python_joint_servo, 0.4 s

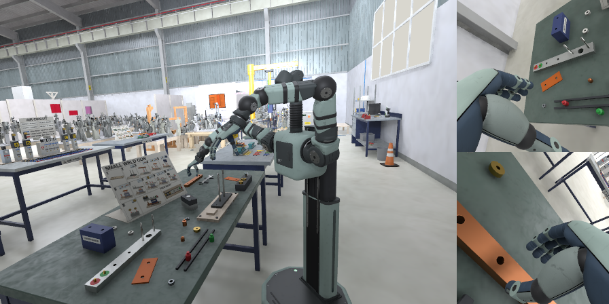R joints 147 58 -10 83 24 0 -30, 476 -612 52, 0 0 -100, 77 -64 0, 45, tips 13 11 104, 18 69 105, 3 69 105, -10 70 102. L joints 166 20 30 99 42 -30 -18, 522 193 340, 0 0 -100, -100 0 0, 81, tips 13 10 103, 18 -89 104, 3 -89 105, -11 -90 102. Torso joints 720. Base. Camera 822 1005 518, -35 -92 -19, -93 37 -6
right.servo_j([2.560, 1.005, -0.168, 1.451, 0.416, -0.007, -0.532])
right.gripper.move(0.045)
right.move_thumb(0.013, 0.011, 0.104)
right.move_index(0.018, 0.069, 0.105)
right.move_middle(0.003, 0.069, 0.105)
right.move_ring(-0.010, 0.070, 0.102)
left.servo_j([2.903, 0.357, 0.521, 1.727, 0.728, -0.522, -0.319])
left.gripper.move(0.081)
left.move_thumb(0.013, 0.010, 0.103)
left.move_index(0.018, -0.089, 0.104)
left.move_middle(0.003, -0.089, 0.105)
left.move_ring(-0.011, -0.090, 0.102)
torso.move(0.720)
base.move(0.000, 0.000, 0.000)

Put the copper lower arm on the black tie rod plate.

right.servo_j([2.536, 1.007, -0.156, 1.443, 0.413, 0.001, -0.522])
right.gripper.move(0.046)
right.move_index(0.018, 0.068, 0.105)
left.servo_j([2.902, 0.355, 0.522, 1.726, 0.728, -0.523, -0.318])
